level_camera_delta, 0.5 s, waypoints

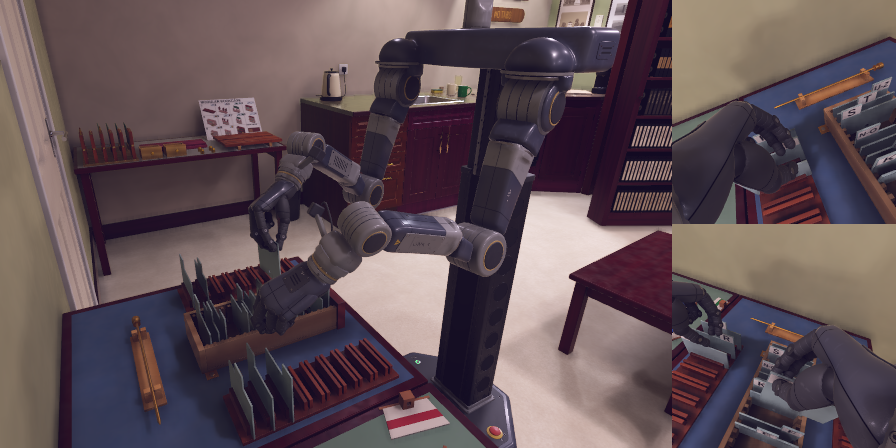R -123 388 797, 16 90 -41, -87 -7 -49, 0, tips 15 40 124, 24 53 125, 6 54 125, -10 42 56, -22 41 51. L -103 452 622, -22 94 28, 85 5 52, 14, tips 15 -32 124, 24 -62 125, 6 -61 125, -10 -41 66, -22 -39 59. Base. Camera 600, 0 39 92, 100 -1 0

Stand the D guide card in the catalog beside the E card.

R522550478500500500500t501513495i498494498m500494497r500500500l501499501 L530525430499502500501t500500500i500500500m500500500r500501500l501500499 B499500500
